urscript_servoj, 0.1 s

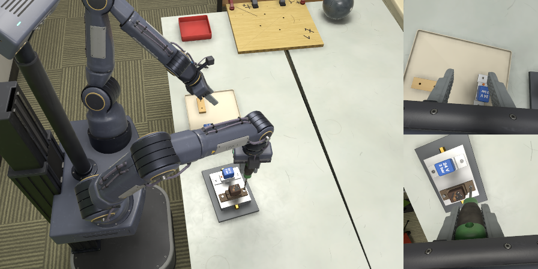R joints -12 35 3 80 -22 71 119, 522 -136 200, -1 0 -100, 100 -8 -1, 31. L joints -15 11 -9 127 -64 21 67, 457 206 170, 54 1 -84, 13 -99 8, 51. Torso joints 440. Base. Camera 301 -703 1220, 7 57 -82, 99 -13 0
servoj([-0.2151, 0.6174, 0.0606, 1.4042, -0.3918, 1.2449, 2.0713]) # right
rq_move(182) # right
servoj([-0.2674, 0.1965, -0.1590, 2.2079, -1.1154, 0.3747, 1.1618]) # left
rq_move(138) # left
set_torso([0.440])
set_base([0.000, 0.000, 0.0000])

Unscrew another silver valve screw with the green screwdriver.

servoj([-0.2269, 0.6202, 0.0380, 1.4224, -0.3866, 1.2143, 2.1570]) # right
rq_move(253) # right
set_base([0.000, 0.000, 0.0001])
